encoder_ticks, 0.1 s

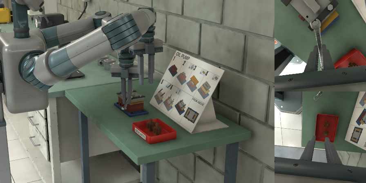R joints 138 53 -121 119 -62 87 147, 480 -302 243, 0 0 -100, 100 0 0, 30. L joints 103 4 -98 103 100 -81 153, 482 -97 91, 1 1 -100, 83 -56 0, 13. Torso joints 643. Camera -249 -1834 756, 39 87 -31, 91 -41 0
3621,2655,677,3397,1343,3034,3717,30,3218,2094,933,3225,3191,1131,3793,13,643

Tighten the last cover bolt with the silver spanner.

3622,2655,677,3399,1344,3034,3719,30,3214,2110,943,3265,3184,1125,3696,0,643
